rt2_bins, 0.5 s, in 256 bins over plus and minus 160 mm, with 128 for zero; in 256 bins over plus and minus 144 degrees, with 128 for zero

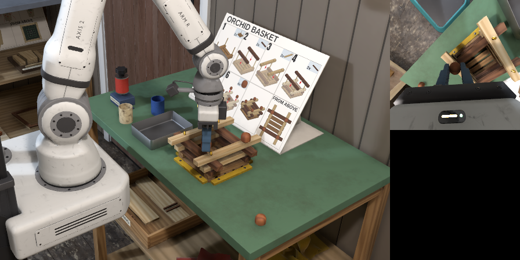R 371 -121 113, 0 0 -100, 59 80 0, 25. Base. Camera -320 -975 828, 52 68 -53, 81 -59 3

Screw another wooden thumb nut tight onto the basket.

0 130 127 127 128 128 129 253 128 128 128
